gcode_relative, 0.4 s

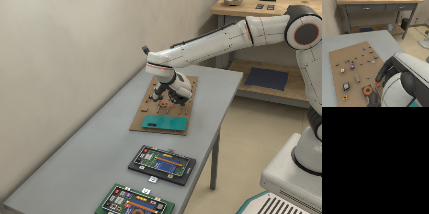R 612 203 51, 49 3 -87, -28 -94 -19, 18, tips 24 39 155, 24 95 157, 9 62 106, -14 57 94, -30 55 85. Base. Camera -74 927 706, 58 -58 -57, -74 -67 -5

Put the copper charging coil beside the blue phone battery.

G91 G1 X8.8 Y-2.3 Z-4.1 A-4.8 B3.1 C14.4 S18.5
